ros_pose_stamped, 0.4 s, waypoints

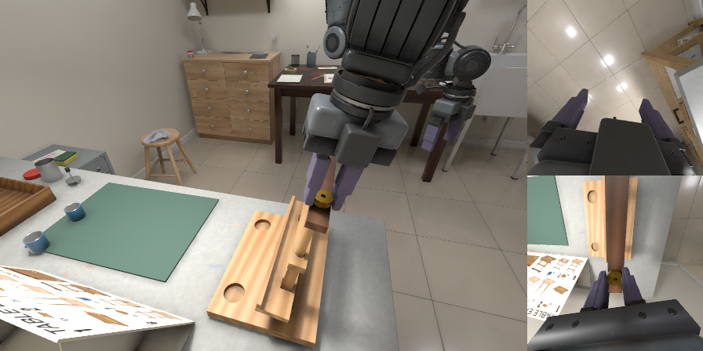R 579 -219 300, -15 -14 -98, 55 81 -20, 26. L 443 337 169, 0 0 -100, 0 -100 0, 94. Base. Camera 776 -413 513, -73 39 -56, 49 87 -4
right_pose: {position: {x: 0.5790, y: -0.2193, z: 0.3004}, orientation: {x: -0.296, y: -0.950, z: 0.091, w: 0.051}}
right_gripper: {position: 0.0258}
left_pose: {position: {x: 0.4433, y: 0.3368, z: 0.1686}, orientation: {x: -1.000, y: 0.000, z: 0.000, w: 0.000}}
left_gripper: {position: 0.0940}
base: {forward: 0.0000, left: 0.0000, turn_left: 0.000}

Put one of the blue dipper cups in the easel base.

right_pose: {position: {x: 0.5790, y: -0.2193, z: 0.3004}, orientation: {x: -0.300, y: -0.948, z: 0.091, w: 0.051}}
right_gripper: {position: 0.0558}
left_pose: {position: {x: 0.4436, y: 0.3368, z: 0.1688}, orientation: {x: -1.000, y: 0.000, z: 0.000, w: 0.000}}
base: {forward: 0.0001, left: 0.0001, turn_left: 0.000}
